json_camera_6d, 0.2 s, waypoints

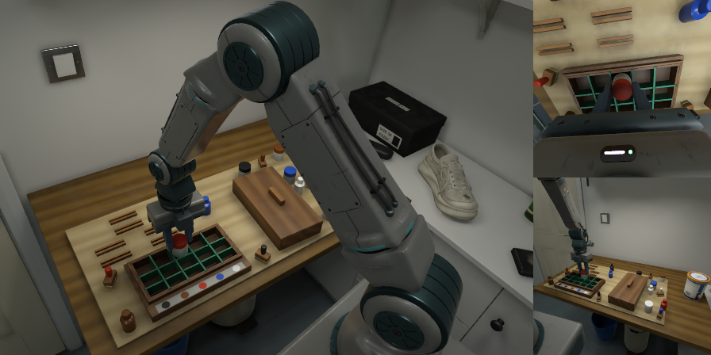R -196 140 901, -9 75 65, 82 -31 47, 35. Base. Camera 787, 9 -75 -65
{"arm": {"position": [-0.196, 0.140, 0.901], "rotation": [-0.558, -0.581, 0.593, 0.825, -0.314, 0.470], "gripper": 0.035}, "base": [0.000, 0.000, 0.000]}

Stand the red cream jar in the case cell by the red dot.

{"arm": {"position": [-0.197, 0.150, 0.910], "rotation": [-0.558, -0.582, 0.591, 0.825, -0.313, 0.471], "gripper": 0.031}, "base": [0.000, 0.000, 0.000]}
